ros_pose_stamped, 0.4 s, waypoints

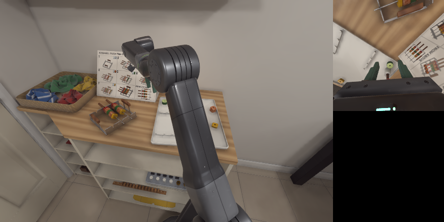R 381 566 269, 10 -2 -100, 26 97 1, 53. Base. Head 40 39. Camera -105 59 672, 60 49 -63, 64 -77 0
pose: {position: {x: 0.3815, y: 0.5662, z: 0.2694}, orientation: {x: 0.129, y: 0.990, z: -0.003, w: 0.049}}
gripper: {position: 0.0532}
base: {forward: 0.0000, left: 0.0000, turn_left: 0.000}
head: {pan: 0.691, tilt: 0.681}

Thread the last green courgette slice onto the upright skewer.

pose: {position: {x: 0.4611, y: 0.5486, z: 0.2131}, orientation: {x: 0.122, y: 0.991, z: -0.004, w: 0.054}}
head: {pan: 0.689, tilt: 0.681}
